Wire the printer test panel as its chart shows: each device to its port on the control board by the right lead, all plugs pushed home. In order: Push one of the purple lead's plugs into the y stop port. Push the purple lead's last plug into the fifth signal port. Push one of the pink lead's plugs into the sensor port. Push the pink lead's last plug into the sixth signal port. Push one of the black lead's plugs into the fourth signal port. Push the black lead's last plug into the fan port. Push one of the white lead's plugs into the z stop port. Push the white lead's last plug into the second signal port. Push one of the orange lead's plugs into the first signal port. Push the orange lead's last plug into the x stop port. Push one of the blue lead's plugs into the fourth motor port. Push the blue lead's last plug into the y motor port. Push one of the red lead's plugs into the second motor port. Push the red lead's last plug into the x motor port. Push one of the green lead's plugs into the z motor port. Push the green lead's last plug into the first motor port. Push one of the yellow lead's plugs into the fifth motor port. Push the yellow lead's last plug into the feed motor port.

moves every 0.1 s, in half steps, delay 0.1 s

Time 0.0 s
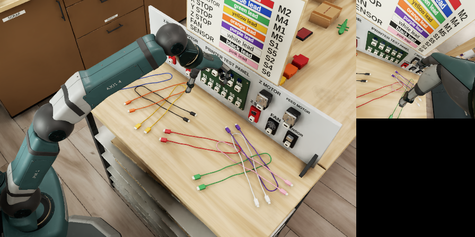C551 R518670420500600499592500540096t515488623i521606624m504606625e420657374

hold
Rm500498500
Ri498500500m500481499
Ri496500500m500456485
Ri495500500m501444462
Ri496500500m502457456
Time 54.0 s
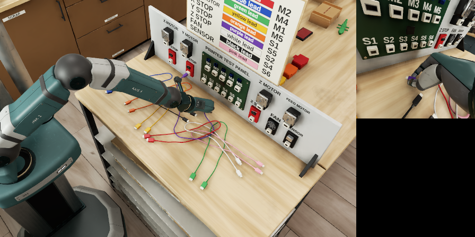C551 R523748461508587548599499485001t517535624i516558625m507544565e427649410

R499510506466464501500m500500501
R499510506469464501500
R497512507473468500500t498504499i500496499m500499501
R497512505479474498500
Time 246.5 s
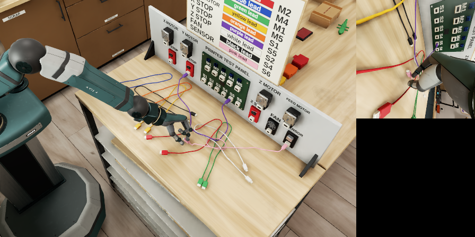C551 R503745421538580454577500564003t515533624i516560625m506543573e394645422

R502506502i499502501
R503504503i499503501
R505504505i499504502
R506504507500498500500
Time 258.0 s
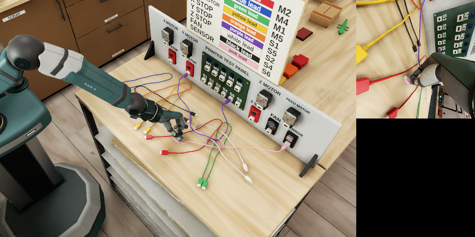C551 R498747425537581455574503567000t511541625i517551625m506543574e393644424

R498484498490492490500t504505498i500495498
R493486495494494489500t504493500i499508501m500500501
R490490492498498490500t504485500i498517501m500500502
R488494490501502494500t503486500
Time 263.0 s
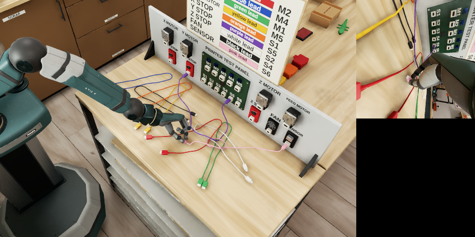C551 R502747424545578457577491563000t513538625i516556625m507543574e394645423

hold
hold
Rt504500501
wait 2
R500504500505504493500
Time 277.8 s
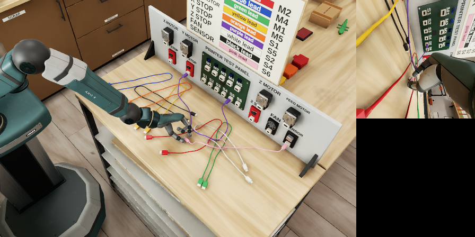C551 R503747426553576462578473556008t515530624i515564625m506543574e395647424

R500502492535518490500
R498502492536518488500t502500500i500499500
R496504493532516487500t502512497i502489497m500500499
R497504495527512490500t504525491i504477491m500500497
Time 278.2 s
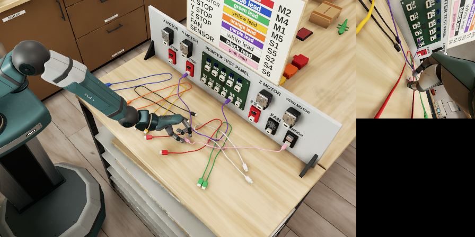C551 R503746425554580472582460541009t514530625i515564625m506543574e395647422

R497504495517508492500t505535484i506468484
R497502497509504496500t503524488i504478489m500500497
Rt502520491i503483492m500500497
R500502500500500502500t502518491i503485493m500500497
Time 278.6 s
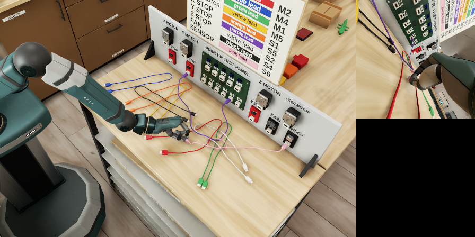C551 R503746424557580481581449528000t516541622i517552622m507543571e396648422

R502504500494498510500t502514494i502489495m500500497
R504504501490496519500t501509496i501494497m500500497
R505508503488494521500t502499500i500501500m500500497
R503508503488494521500t502494503i499505502m500500497
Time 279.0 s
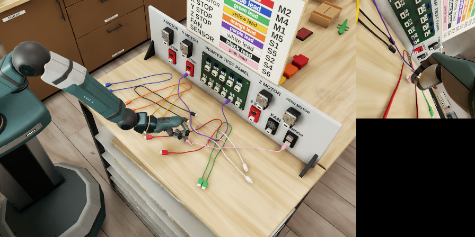C551 R503746424554582480583453529000t514545620i517551622m507543568e395647422

R502510502488492521500t502493503m500501499
R502510502487492517500m500501501
R502508502490494512500t501498500m500500502
R502508502492494510500m500500502
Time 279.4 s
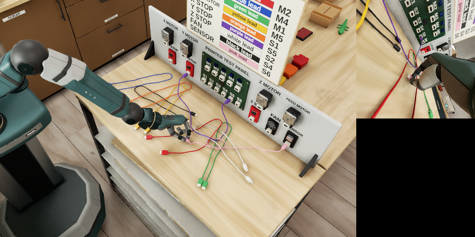C551 R503747424542587474587469538000t515540623i516557624m507544565e395647422

hold
Rm500500502
Rt501499501
hold
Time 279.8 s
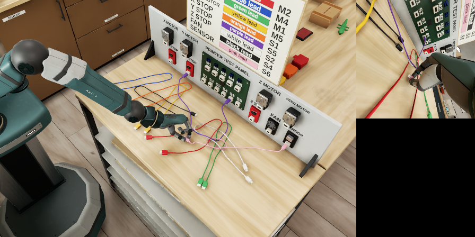C551 R503747425540587472587474541000t515539622i516559624m507544567e395647422

Rm500500501
hold
hold
R497506497495496503500t501500500
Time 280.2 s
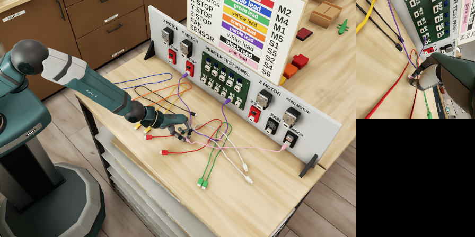C551 R503747425540587472587474541000t515539623i516559624m507544569e395647422

R493506495489492505500
R490506494485490505500
R490506494484490503500
R490506494484490503500i500499500
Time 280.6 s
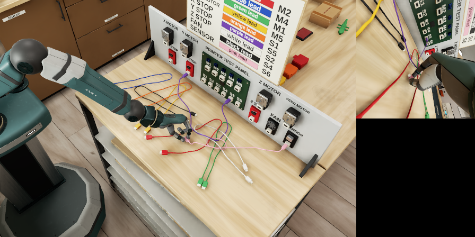C551 R503747424540586468586478547000t515539623i516560625m507544569e394646423

R493508497485490505500t500498500i500501500
R496508499487490505500t500497500i500502500
R498506500487490505500i500502500
R498504500489492505500
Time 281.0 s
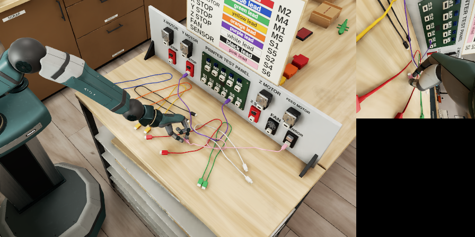C551 R501747423541583463583484554000t515538623i516561625m507544569e394645423

R500500500491494504500
R502492498492494502500t500499500
R502488498492494500500
R502490498494496499500
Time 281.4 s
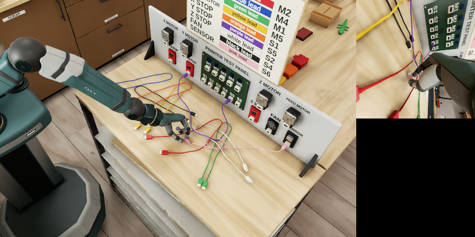C551 R501746423541581458580490560002t515536623i515563625m507544569e393645423

Rt500496501m500500502
R500498500t500495501i500501500
Rt500495501
Rt500499501i500500501m499500504
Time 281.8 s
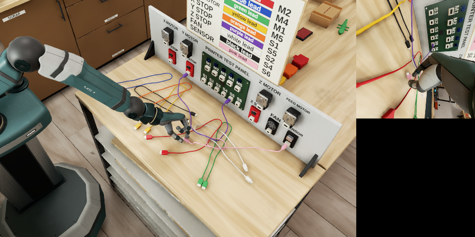C551 R502745423542580457578491562005t515533623i516563625m507544570e393644423

R499496494500500498500t500503501i500498501
R497492488497500497500i500497501
R497490488t500504500i500494500m500500501
Rt500505500i501494500
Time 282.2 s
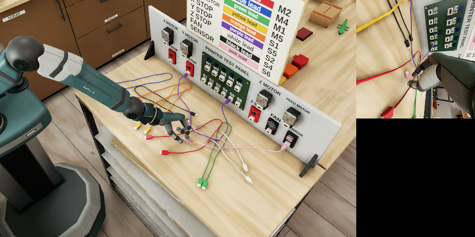C551 R501744422543579456578491562005t515533624i516562626m506544574e392644422

Rt500507498i501492497m500500499
Rt500501500i500498500m500501500
Rt500506498i501492498m500500499
Rt502514494i503484494m500500497
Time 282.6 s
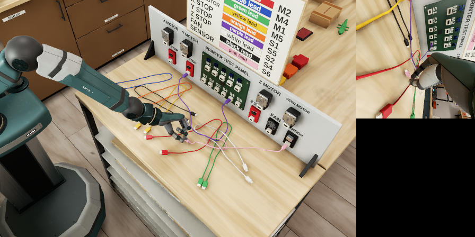C551 R501743421544579456578491562000t515539623i517554624m506544574e392643422

Rt500501500i500498499m500499500
Rt500497501i499504501m500500501
Ri498505501
Rt500498501i499503501
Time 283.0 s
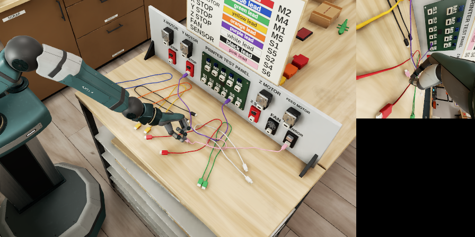C551 R501743421544578456578491562000t515540623i517553625m506543573e392643422

hold
hold
R502502502503502495500t500498500i500502500
R503504503506504490500
R505506503508506488500
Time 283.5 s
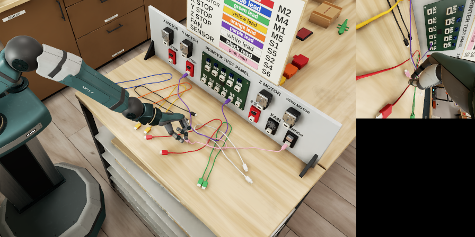C551 R502743421544578456578490561000t515538624i516556626m506544574e392643422

R503506503508504490500
R502504502505502493500
hold
hold
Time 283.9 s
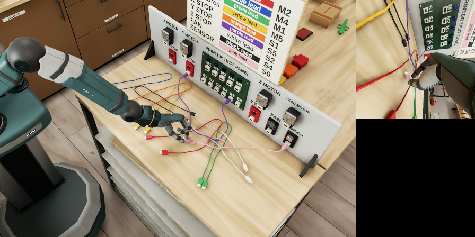C551 R503744422548577459579481558000t515536624i516558626m506544574e393645422

hold
hold
R500504500
R500510500
R500510500
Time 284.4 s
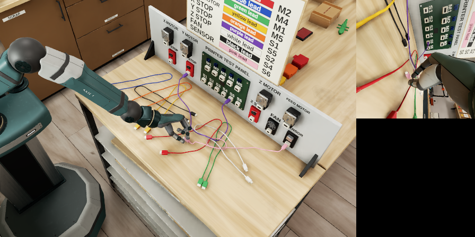C551 R503745422549577459579481558000t515536624i516558626m506544574e393645422

R500508500
hold
hold
R500506500500500502500
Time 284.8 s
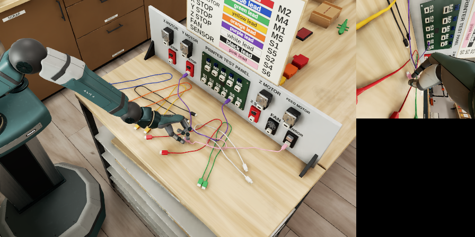C551 R503746422549577459579480558000t515536624i516558626m506544574e394646422

R502506502
R505508503
R505508505
R505510505
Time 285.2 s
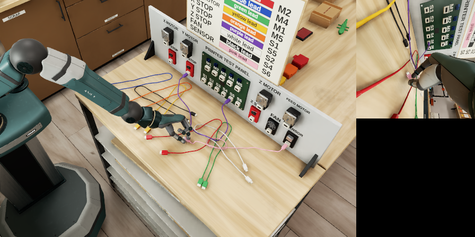C551 R503746423549577459579480558000t515536624i516558625m506544574e394646423

R505510505
R503510503
R503506503500500500500
R503506503
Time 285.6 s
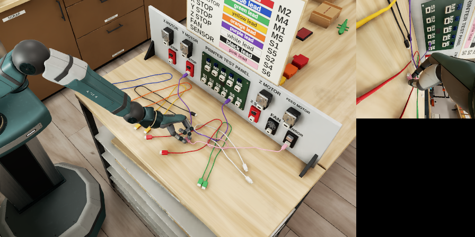C551 R504747424549577460579481559000t515536624i516558626m506544574e395647423

Ri500499500
hold
hold
R498504498503502495500
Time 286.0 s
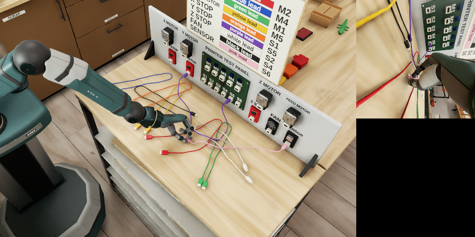C551 R505747424549577460579480559000t515536624i516559626m506544574e396648423

R498506498508504490500t500504500
R498506498506504490500
Rt500502500
Rt501502499i501494498m500500499
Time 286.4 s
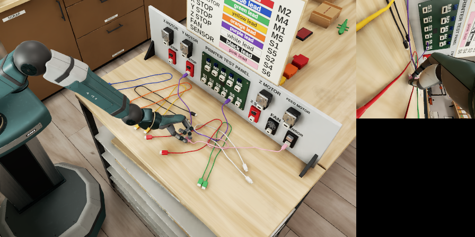C551 R505747424553576462578474556000t515538625i516559626m506544574e396648423

R500504500500500502500t501503499i501492498m500500497
R500504500506504507500i501493498
R502506500511506514500t501504498m500500497
R503506497514510519500m500500497
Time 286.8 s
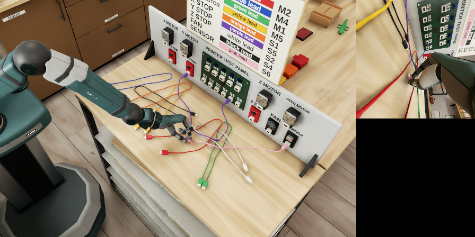C551 R505747424550578463580474554000t515537624i516557626m506544571e396648423

R503506497517512523500
R503506497520514524500m500500497
R503506497522518526500
R503508495522520526500
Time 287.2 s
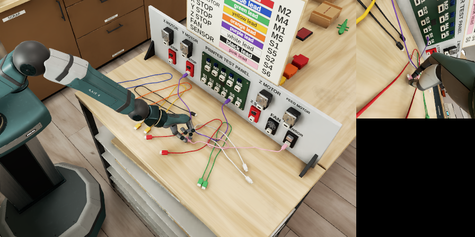C551 R505747424537587468587480546000t514537624i516557626m506544569e396648423

R501508496522522524500
R503510495524524524500
R503510493525526521500
R503510493525528519500
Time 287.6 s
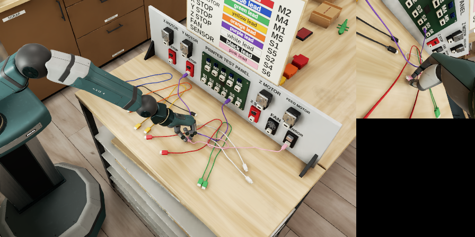C551 R506747424516597481596490527000t514537623i516557625m506544568e397650422

R501512494522526516500
R499512494514518509500t504504500i501496499m500500499
R497512495505508505500
R497514497t503505499i501495499
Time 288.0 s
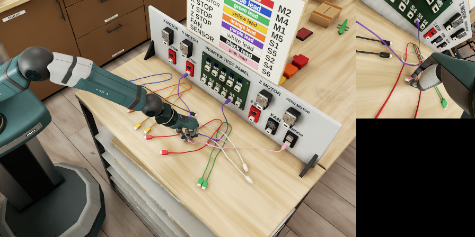C551 R506747424506599491599495512000t513537624i516556625m506544567e398652421

hold
R498514498498498502500
R494512499489486494500
R492512502477472487500
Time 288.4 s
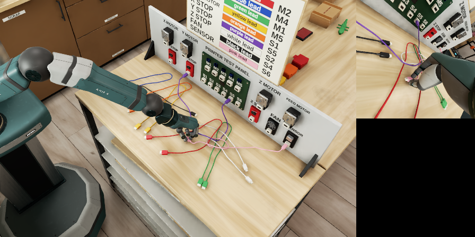C551 R506747424506599491599495512000t513536624i517556625m506544567e399652421

R488512503469464478500
R488512503465464473500
R488512503465468471500
R490512502467472470500
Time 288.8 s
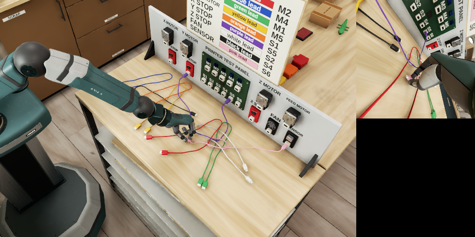C551 R505747424529592473591483539000t515537624i516556626m506544567e396648422

R490510502471478469500
R492510500475484471500t500503499
R494510499483490479500
R496508501492496490500
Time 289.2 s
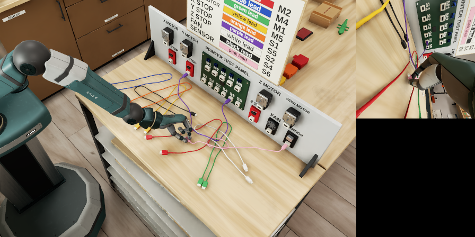C551 R505747424552577462579474555000t515538624i516556626m506544567e396648423

hold
R500506500500500500500
hold
hold
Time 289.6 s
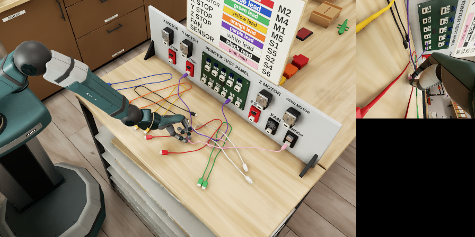C551 R505747424555574462578472556000t514538624i516556626m506544567e396648423

R497506497500500500500t500501500i500497499
R495506495502502500500t501500500i500501500
R495506495502502500500t500498500i500502500
R495504497
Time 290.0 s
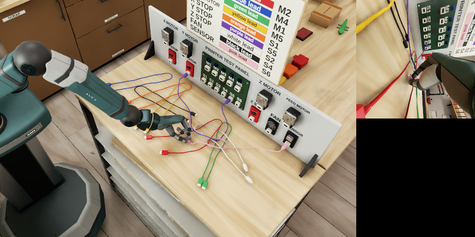C551 R504747424555574462578471556000t514538624i516557626m506544567e396648423

R497504497500500498500t500499500
R498504498502500498500t500501500
Rt500501500
hold
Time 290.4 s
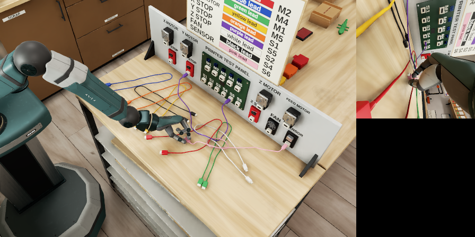C551 R504747423556574462578469555000t515537624i516559626m506544567e396648423

Ri500499500
hold
hold
R502502500497498505500
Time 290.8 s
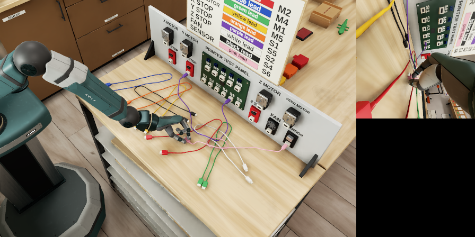C551 R504747423556574462578469555000t515537624i516559626m506544567e396648423

R505500503494496510500t500498500i500501499
R507502505493494514500i500502499
R508504507489492517500t501503501i501495500m500499508
R507506505479486525500t500503501i500497501
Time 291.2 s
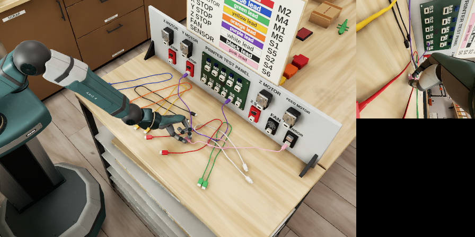C551 R505747424552576460578478558001t514536624i516559625m506544567e396648423

R505508503474482532500i500501500
R502510500481486525500t501502499i501496498m500501501
R500510498492494512500t502505498i502491497m500500498
Ri502489497m500500497
